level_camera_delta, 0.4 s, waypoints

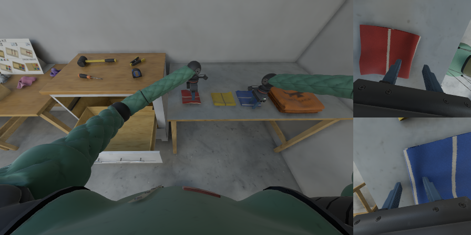R 577 667 620, -6 100 -7, -1 7 100, 50. L 117 601 648, 7 99 -7, 1 -7 -100, 50. Base. Head 0 53. Camera 1485, 0 80 60, 100 0 0

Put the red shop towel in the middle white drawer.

R500501488500500500501 L499522501 B500500500 E500500
